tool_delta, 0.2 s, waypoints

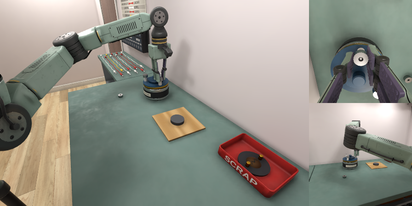R 16 276 662, 0 100 1, -88 0 -47, 23. Base. Camera 403, -2 54 84, 100 4 0

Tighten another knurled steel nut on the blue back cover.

R501501499499500557495 B500500500
